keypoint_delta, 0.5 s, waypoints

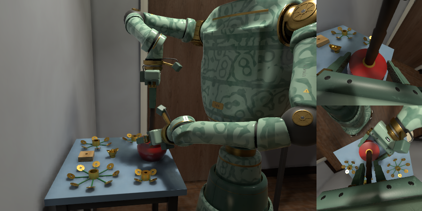R -16 179 786, 0 100 0, -5 0 -100, 25. L -16 310 785, -46 42 78, 86 1 51, 100. Base. Camera 383, 0 23 97, 100 -2 0

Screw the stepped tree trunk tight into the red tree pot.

R499500500463500482539500517 L500500500496501498504499503 B500500500
